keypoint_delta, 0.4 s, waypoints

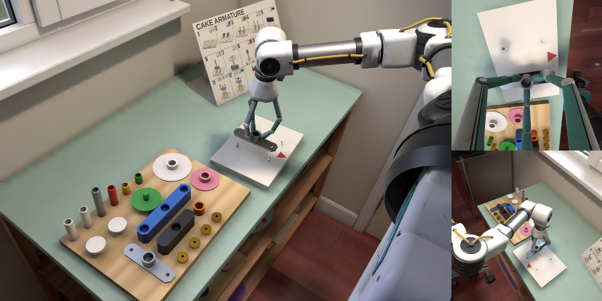R 140 728 848, 0 100 0, 34 0 -94, 26, tips 0 -20 199, 16 10 199, -17 10 199. Base. Camera 830, 5 69 73, 100 -7 0

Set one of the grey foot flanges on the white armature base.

R531517547506499487496500515t500509497i488492496m512493496
